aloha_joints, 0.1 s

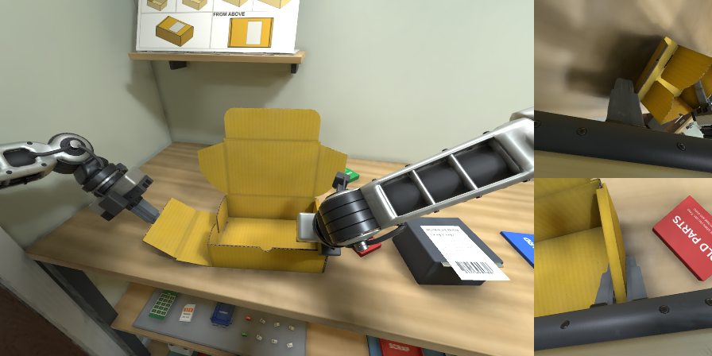R joints 113 28 -128 124 -126 65 -69, 448 -113 826, 57 -4 -82, -7 -100 0, 9. L joints 96 60 -106 87 -50 68 -157, 470 241 847, -3 -60 -80, 16 -80 59, 0. Torso joints 305. Base. Head 0 34. Camera 127 1 1197, 83 0 -56, 0 -100 0
[1.670, 1.047, -1.855, 1.513, -0.871, 1.181, -2.733, 0.00, 1.967, 0.494, -2.227, 2.163, -2.191, 1.127, -1.200, 0.08, 0.305, 0.000, 0.000, 0.000, -0.001, 0.594]

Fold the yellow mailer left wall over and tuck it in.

[1.657, 1.009, -1.852, 1.545, -0.906, 1.139, -2.735, 0.00, 1.938, 0.488, -2.248, 2.157, -2.234, 1.127, -1.175, 0.07, 0.304, 0.000, 0.000, 0.000, 0.000, 0.594]
